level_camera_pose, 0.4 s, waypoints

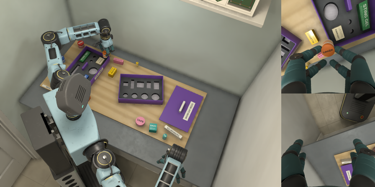R 192 1336 377, 0 100 0, -70 0 72, 112, tips 19 -66 131, 19 66 131, -19 66 131, -19 -66 131. L -167 1390 1141, 0 100 1, -61 -1 79, 25, tips 18 20 130, 19 -21 131, -19 -11 128, -19 11 128. Base. Camera 1555, 3 86 51, 100 -3 0
R548834344500600500430500572112t500500500i500500500m500500500r500500500 L458848535500600501439499579025t500500500i500500500m500500500r500500500 B500500500

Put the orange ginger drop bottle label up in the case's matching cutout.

L474849509501600500445500583010t500492498i500513496m500502499r500497500
